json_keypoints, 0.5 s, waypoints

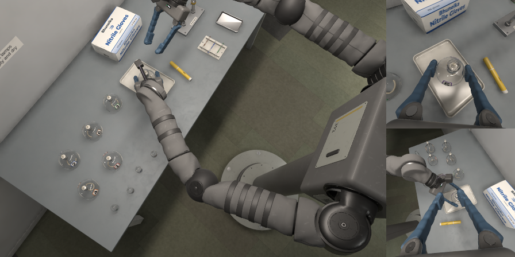R 744 -32 249, 16 66 -74, 97 -24 0, 37. L 779 5 41, 47 -47 -74, -71 -71 0, 73. Camera 397 393 1036, 11 -28 -95, -87 -49 4
{"right": {"points": [724.7, -111.1, 337.7, 716.8, -25.6, 249.2, 771.9, -39.3, 249.2]}, "left": {"points": [722.5, 62.0, 130.4, 746.2, -27.7, 41.2, 812.0, 37.9, 41.1]}}

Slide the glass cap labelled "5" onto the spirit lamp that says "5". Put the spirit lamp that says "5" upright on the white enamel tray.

{"right": {"points": [724.8, -111.0, 337.8, 716.9, -25.4, 249.4, 772.0, -39.1, 249.4]}, "left": {"points": [722.7, 62.4, 113.8, 750.1, -23.7, 24.6, 808.9, 35.0, 24.7]}}
